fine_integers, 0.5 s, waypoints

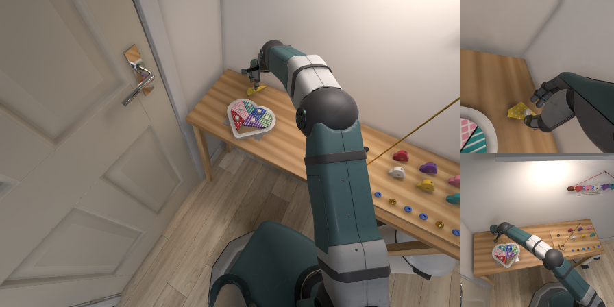R 589 525 50, -4 -4 -100, 72 69 -5, 27, tips 15 26 124, 24 68 126, 6 67 125. Camera -9 211 689, 37 28 -89, 59 -80 0
58942,52500,5005,-12245,-28722,779,2682,1497,2572,12436,2394,6773,12551,611,6734,12521

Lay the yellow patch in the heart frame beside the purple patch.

58971,52487,2902,-12324,-28639,712,1371,1506,3235,12439,2399,5950,12558,611,6004,12529
